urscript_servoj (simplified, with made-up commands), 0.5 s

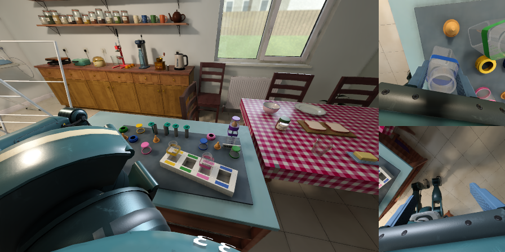R joints -17 142 42 87 -41 103 -150, 393 -276 476, 0 0 -100, 0 -100 0, 110. L joints 100 141 -103 106 -100 86 -106, 61 621 86, 0 0 -100, 95 31 0, 51. Torso joints 389. Base. Head 46 36. Camera 90 63 533, 56 58 -59, 72 -69 0
right: servoj([-0.2953, 2.4703, 0.7417, 1.5141, -0.7106, 1.8021, -2.6100])
right: rq_move(0)
left: servoj([1.7525, 2.4663, -1.7997, 1.8506, -1.7391, 1.5023, -1.8538])
left: rq_move(138)
set_torso([0.389])
set_base([0.000, 0.000, 0.0000])
set_head([0.8049, 0.6295])

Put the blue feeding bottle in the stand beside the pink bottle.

right: servoj([-0.2957, 2.4729, 0.7427, 1.5085, -0.7093, 1.8055, -2.6117])
left: servoj([1.7340, 2.4491, -1.7062, 2.0363, -1.6965, 1.6009, -1.6563])
left: rq_move(149)
set_torso([0.388])
